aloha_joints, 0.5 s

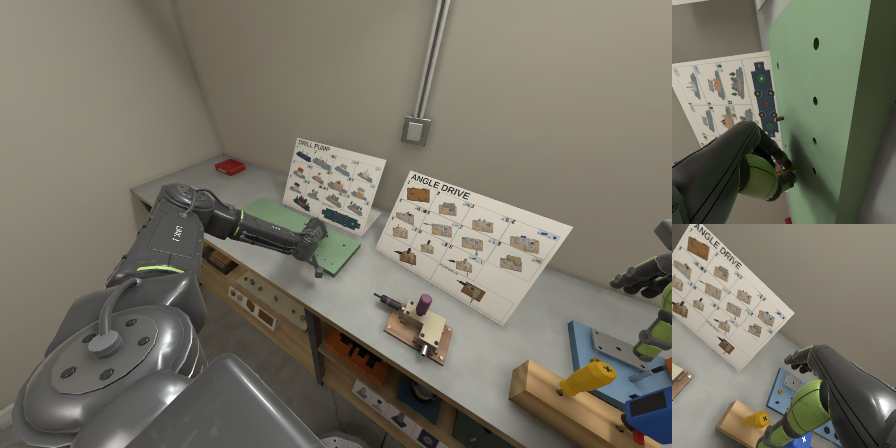R joints 90 52 -64 121 -111 97 -117, 457 -191 314, 0 0 -100, 100 0 0, 96, tips 15 -12 123, 21 106 124, 4 106 125, -13 107 122, -28 104 102. L joints 80 62 -121 93 1 -58 54, 536 496 36, 21 80 -56, -97 25 -1, 0, tips 15 -36 125, 16 -55 126, 6 -43 75, -10 -41 66, -21 -39 60. Torso joints 468. Base. Head 36 40. Camera 93 50 606, 62 45 -64, 58 -81 0
[1.402, 1.081, -2.120, 1.632, 0.010, -1.008, 0.949, 0.00, 0.015, -0.036, 0.125, 0.016, -0.055, 0.126, 0.006, -0.043, 0.075, -0.010, -0.041, 0.066, -0.021, -0.039, 0.060, 1.579, 0.907, -1.120, 2.118, -1.932, 1.701, -2.041, 1.00, 0.015, -0.012, 0.123, 0.021, 0.106, 0.124, 0.004, 0.106, 0.125, -0.013, 0.107, 0.122, -0.028, 0.104, 0.102, 0.468, 0.000, 0.000, 0.000, 0.620, 0.697]

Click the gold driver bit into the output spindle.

[1.402, 1.081, -2.120, 1.632, 0.010, -1.008, 0.949, 0.00, 0.016, -0.046, 0.121, 0.017, -0.044, 0.122, 0.006, -0.043, 0.070, -0.010, -0.041, 0.063, -0.021, -0.039, 0.057, 1.579, 0.907, -1.120, 2.118, -1.932, 1.701, -2.041, 1.00, 0.015, -0.012, 0.123, 0.021, 0.106, 0.124, 0.004, 0.106, 0.125, -0.013, 0.107, 0.122, -0.028, 0.104, 0.102, 0.468, 0.000, 0.000, 0.001, 0.622, 0.697]
